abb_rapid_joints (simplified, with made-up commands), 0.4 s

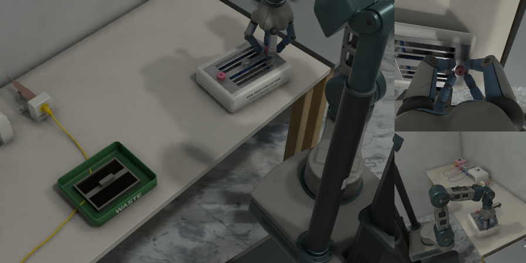R joints 54 -58 -4 115 0 69 129, 455 -112 83, 0 0 -100, -57 -82 0, 33, tips 0 -26 157, 26 0 157, 0 26 158, -27 0 157. Torso joints 419. Camera -535 851 1290, 53 -39 -75, -58 -81 1
MoveAbsJ [54.1,-58.4,-3.7,115.0,-0.2,68.7,129.2], v10, fine, tool0;
g_MoveTo 33.3;
Set_thumb [0.0,-26.4,157.4];
Set_index [25.9,0.0,157.0];
Set_middle [0.0,25.9,157.6];
Set_ring [-26.8,0.0,157.3];
Set_torso [419.2];

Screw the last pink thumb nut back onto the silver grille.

MoveAbsJ [56.9,-62.0,-2.1,113.4,-0.1,68.8,78.8], v40, fine, tool0;
g_MoveTo 34.5;
Set_thumb [0.0,-27.0,157.4];
Set_index [26.2,0.0,157.0];
Set_middle [0.0,25.8,157.5];
Set_ring [-26.8,0.0,156.9];
